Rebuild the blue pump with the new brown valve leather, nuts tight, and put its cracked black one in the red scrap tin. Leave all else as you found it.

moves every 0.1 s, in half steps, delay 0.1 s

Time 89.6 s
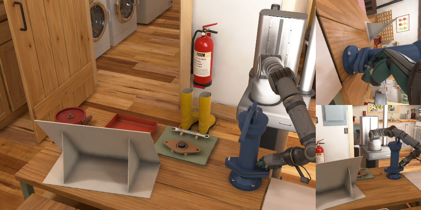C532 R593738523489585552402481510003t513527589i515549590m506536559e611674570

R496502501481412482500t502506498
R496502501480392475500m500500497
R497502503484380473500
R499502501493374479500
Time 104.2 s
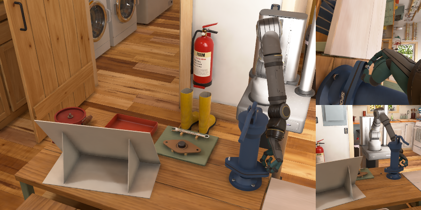C532 R592738520445582486529503404007t514526590i515552591m505538553e601636600

R497498503485622461500t500497500i499503500
R497500503481640462500m500499503
R499500504481648476500i500502500m500499506
R501502504486652489500m500499507
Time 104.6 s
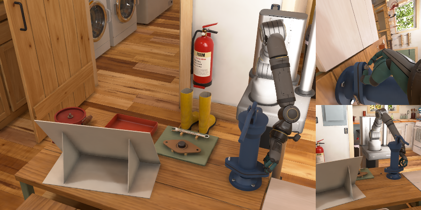C532 R592738521460591508473496404011t514523590i515555591m505537554e603637597

R503502503493654504500m500500505
R504502504502652516500t500503501i500497501m500500505
R504502504513644524500t500504501i500496501m500500503
R503500503520634528500i500495500
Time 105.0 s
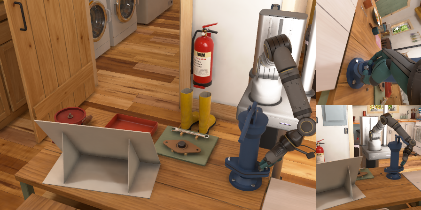C532 R592738521475592530412492453009t514524590i515555592m505536561e606647585

R503502503523608525500t500498500i500495500
R499502501519578518500t501500499i500498499
R499502501511546511500t502503498i501497498m500500498
Rt502506497i501495496m500500497
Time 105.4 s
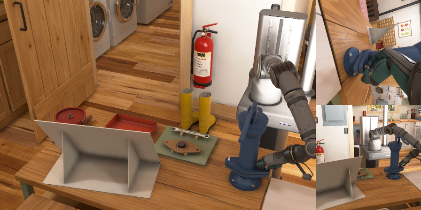C532 R593738522488585551402482507005t513526590i515551591m505536562e612671571

R496502501503506503500
R497500500499496501500t501506498i501493497m500500497
R496500499493472496500m500500497
R496500501486440489500
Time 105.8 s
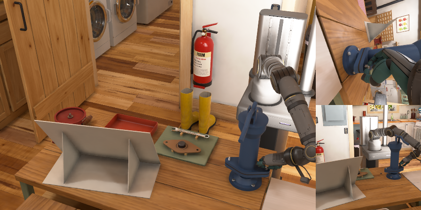C532 R593738522489585552402481509004t514527589i515550590m505536559e612673570

R497500503480410480500m500500497
R497500503478390473500i501495498
R499500504484380473500t503507498i501495498m500500497
R500500503493374479500
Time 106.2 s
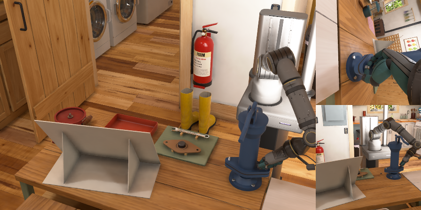C532 R592738522478591536406490468003t513527590i515548590m505536555e609657577

R500500503501372487500m500501498
R501500501506370494500
R501500501511370503500t501509496i501494498
R503502503516372515500
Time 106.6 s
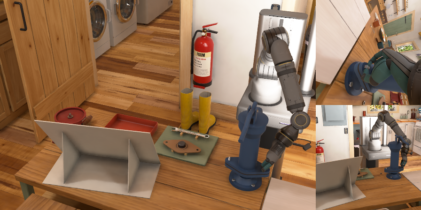C532 R592738521466593516446495416004t515527590i516548590m505537553e605642590

R504502501519374527500
R503502500517376537500
R501502501513396535500
R501502501507430524500t501507497i501495498
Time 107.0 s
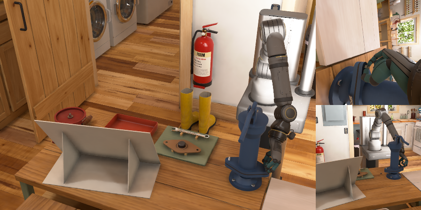C532 R592738520448585492516501401003t515527590i516548591m505537553e603636599

Rt501506497
R500502500503484506500t501507497
Rt500503499i500497499
R500500500501496501500t499500500i500499500
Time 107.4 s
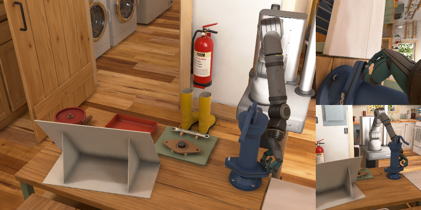C532 R592738520445582485532504405003t515528590i516549591m505537553e602635600

R499500501t500499500i500501500
R499500501499498501500t500498500i500502500
R499500501499498501500t500498500i500502500
Rt500497500i500502500
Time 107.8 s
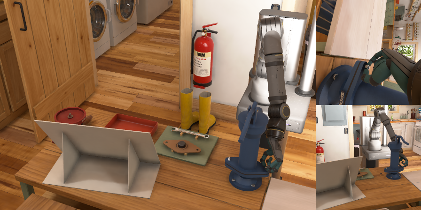C532 R592738520444581484534504406006t514526590i515551591m505537553e601635600

Rt500497500i499505500m500499503
Ri499506500m500500505
Ri499506500m500500506
Rm500500505
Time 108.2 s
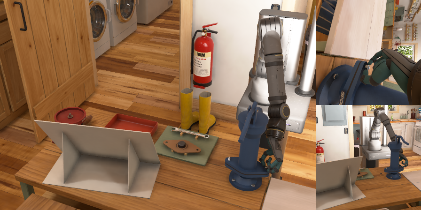C532 R592738520444581483534504406012t514523590i514557591m505537557e601635600

Rm500500504
Ri500500501m500500503
R497498500500506497500i500498500
R497498500497542483500e508502491
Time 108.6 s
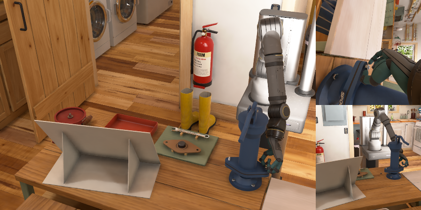C532 R592738520444581484534504406012t514523590i514558592m505537562e601635600

R497498503493584468500
R497500503485620461500i500499500
R499502504483638463500
R499502504483648475500
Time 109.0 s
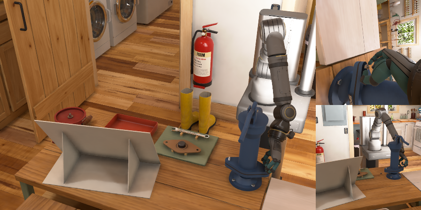C532 R592738521454589501494497400012t514523590i514557592m505537562e603636598

R501502504487652487500
R501500504493654502500
R504500504502652513500t500502500i500497500
R504502504512646522500t501504500i501495500
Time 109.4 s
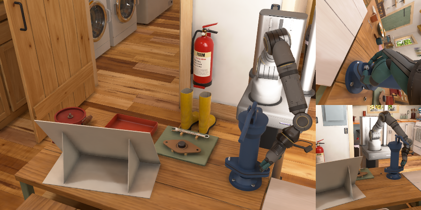C532 R592738521473593527418493443011t514523590i514556592m505537562e607646585

R503502503520636528500
R503502503522612527500t500503500i500495500
R500502503520582520500t500499500i500499500
R499502501513548513500t500501499i500498499m500500499
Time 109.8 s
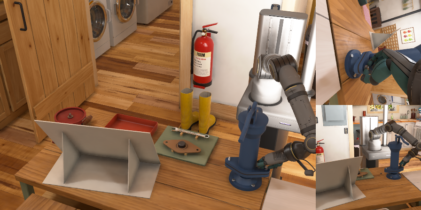C532 R593738522485587547401485496006t514526590i515551592m505537562e611663574

Rt501504498i501495497m500500497
R496502501501506501500t501505498i501494497
R496502501499498501500i501494497m500500497
R496500501493474496500t501506498i501493497m500500497
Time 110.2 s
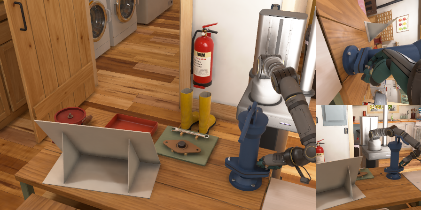C532 R593738522489585552402481510004t514527589i515550591m505537559e613673570

R496500501486444489500
R497500503480412480500t502506498m500500497
R497500503478392473500
R500500503484380473500m500500498
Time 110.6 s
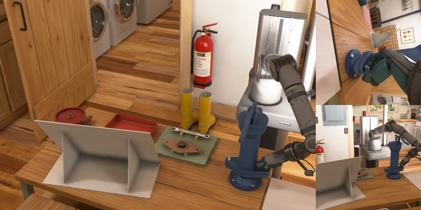C532 R592738522480590539404488476003t513527589i515548591m506537556e610657577

R500500503493374479500m500500498
R500500503498372487500t502507497
R501500501504370493500m500501498
R501500501510370501500
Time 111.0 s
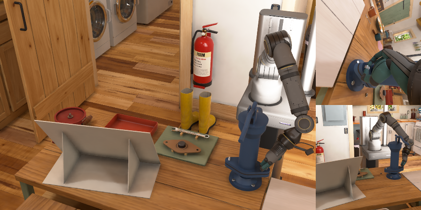C532 R592738521469593521431494428003t515527590i516548590m506537554e606644587

R503502503516372513500
R504502501519374527500
R504502501517376537500t500509496i501494498
R504502501513394535500
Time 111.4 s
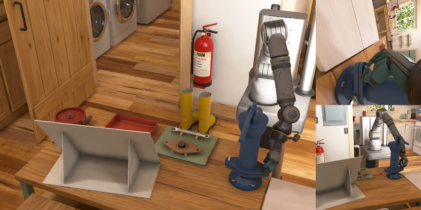C532 R592738520454589502492498400004t515527590i515548590m506538553e604637597

R501500501509426525500t500507497i501495498
Rt500506498i501496499
Rt500505498
R499500501500494503500t500503499i500498499
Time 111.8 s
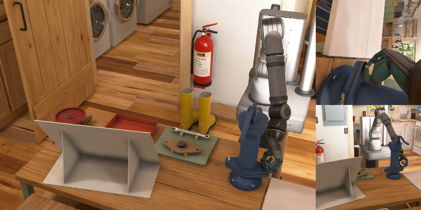C532 R592738520445582485531504405004t514527590i516549591m506538553e602635600

R499500501500496503500t500501500i500499500
Rt500499500i500501500
R499500501501496501500t500498500i500501500
R499500501498516493500t500497499i500502499e499502499
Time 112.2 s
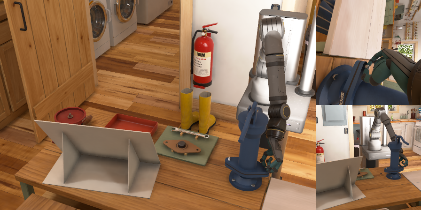C532 R592738520444581484533504406005t514527590i515550592m506538553e602635600

R497500503494556477500t500497500i499502499
R497498503490598465500t500497500i499504500
R499498501484628459500
R500498503483642466500t500499500m500499502
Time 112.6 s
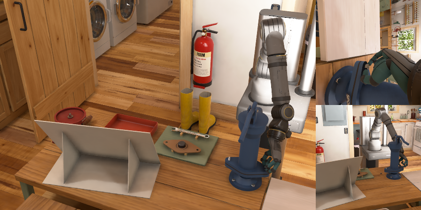C532 R592738521451587497505499400010t514523590i515554591m506538553e603636599

R500500503484650479500i500502500m500500505
R501502504489654494500m500500505
R504502504496654507500m500500505
R504502504504650518500t500504500i500495500m500499506
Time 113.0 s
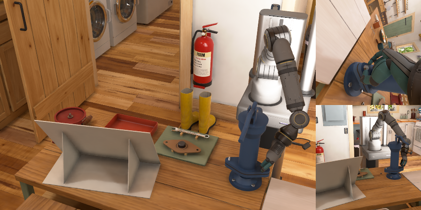C532 R592738521469593520433494426012t514523590i515556591m506538557e607641591

R504502504514642525500i500495500
R503502503520628528500
R503502503522600524500t500498500i500495500
R499500501517568517500t501500499i500499499
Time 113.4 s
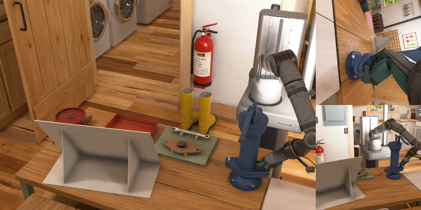C532 R593738522483588544402486489006t513525590i515551591m506536562e611659576

R497500503511538508500t502503499i501497498m500500498
R497500503504516504500t502506498i501495496m500500497
R497500500501504501500
R497500500497490500500t501506498i501493497m500500497
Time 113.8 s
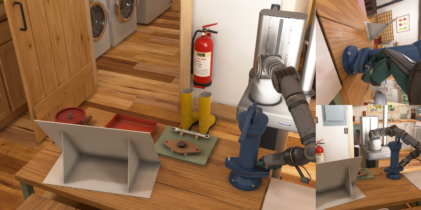C532 R593738522489585552402481511004t514527589i515550590m506537560e613673570

R497500500491462494500i501494498m500500497
R497500503483430486500
R497500503480404478500t502505498m500500497
R499500504480388472500t502506498i501494498
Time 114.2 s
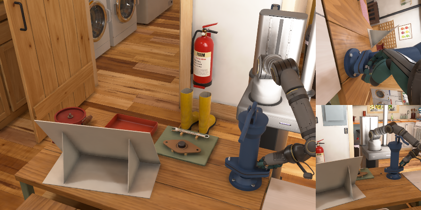C532 R593738522482588545402485491003t513527589i515549590m506537557e612666572

R500500503488378475500m500500497
R500500503496372482500t501508497i501494498
R500500503501370490500
R500500503506370494500t501509497m500501499
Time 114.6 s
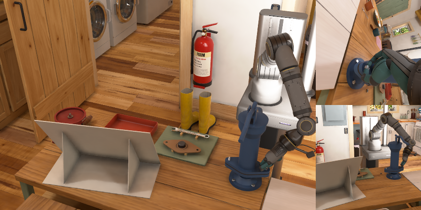C532 R592738521469593522430494429003t514527590i516548591m506537554e607643588

R503502503511372506500
R503502503519374518500
R503502503520376531500
R501502501516378538500
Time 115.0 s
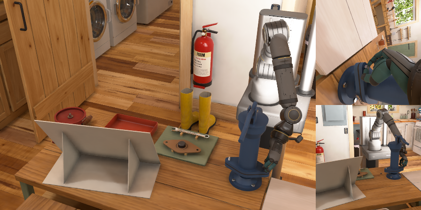C532 R592738521457590505482497402003t515528590i515549591m506537553e606637596

R501502501510406532500
R500502503507440521500
hold
R500502500501488504500t500506497m500500499
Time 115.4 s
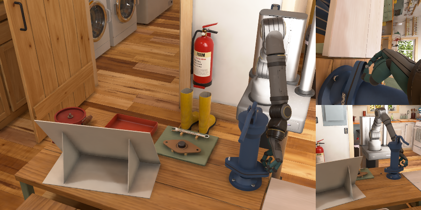C532 R592738520445582486529503404003t515528590i515549591m506538553e604635600

R499500499t500502499i500497499
R497500500499496501500t500499500i500499500m500500501
Rt500499500i500501500m500500501
R497498500499496501500t501498500i500502500
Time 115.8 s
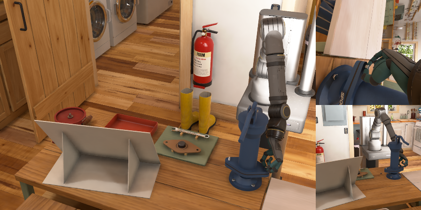C532 R592738520444582484533504406005t514527591i515550592m506538553e603635600

Rt500497500i500502500
Rt500495500i499505499
R499498499500500500500t499497500i499505500m500499504
Rt500498500m500500505
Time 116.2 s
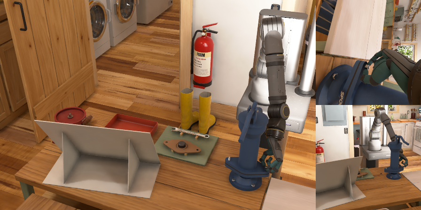C532 R592738520444581483534504406010t515523590i515554591m506538554e603635600

Ri500501500m500500505
R499500501m500500505
R499500501
R499500501500502500500m500500503
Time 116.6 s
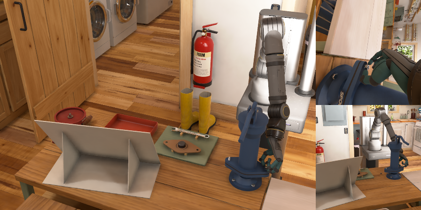C532 R592738520444581483534504406012t515523590i514556591m506537560e603635600

R499500501498534487500e507502493
R499498501494576472500
R499500501488614461500
R499500504483636461500
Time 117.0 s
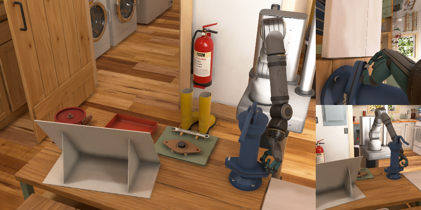C532 R592737520448585493515501401012t515523590i515556591m506537562e604635600

R499502504481646471500
R500500506484652485500
R501502504490654499500
R504502504500654511500t500502500i500499500
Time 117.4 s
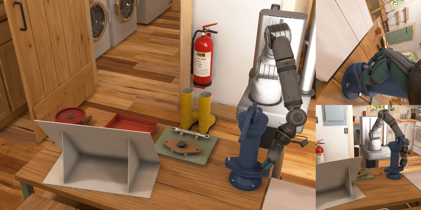C532 R592738521467593517443494418012t515523590i515556591m506537562e607639593

R506502503510648521500t500505500i500495500
R506502503519638527500
R503502503522618527500t500502500i501495500
R500502503520588520500t500498499
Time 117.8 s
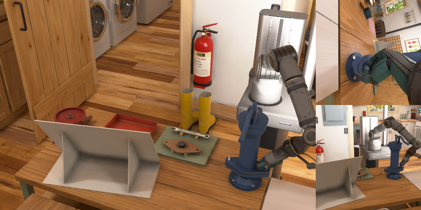C532 R593738522481589541403488481007t514525591i515552591m506537562e611655578

R497502503513556513500t500500499i500499499
Rt501503498i501496498m500500497
R497500503503510503500t501506498i501494497
R497500500501500501500
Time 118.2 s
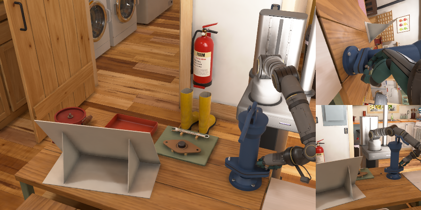C532 R593738522490585552402481511004t514527589i516550591m506537560e614673570

R497500500496480499500t501506498i501494497m500500497
R499500501489450492500t501505499i501495498
R497500503480418483500t501504499i500496499m500500497
R499500504480396475500t501503499i500497499m500500497
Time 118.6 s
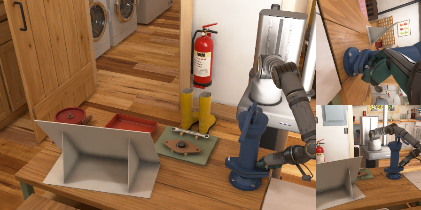C532 R593738522483587546401484493004t514527589i516549591m506537557e613663573

R499500504483382472500t501504499i500496499
R500500503491376477500i501496498m500500498
R500500503498372484500t501506498i501496498m500500498
R500500503503370491500t501507497i501495497
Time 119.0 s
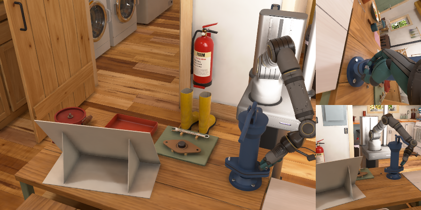C532 R592738521471593525423493436004t514527590i516548591m506537554e608645586

R500500503507370498500i501495498m500501498
R503500503516372510500t502509497i501494498
R503500503519374524500
R501500501519376535500t501508497
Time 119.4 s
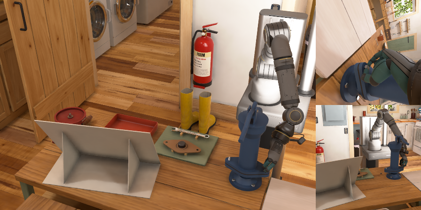C532 R592738521460591508472496404004t515527590i516548591m506538552e607638595

R501502501515386537500
R501502501509420528500
R501502501506454517500t500506497i501495498
R500502500502480507500
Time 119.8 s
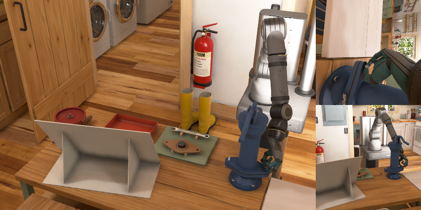C532 R592738520445582486529503404003t515528590i516549591m506538552e604635600

R499500501t500504498i500496498
R499500501500496500500t500501500i500499500
R499498501501496501500t500499500i500501500
R499498501501496501500t500498500i500501500
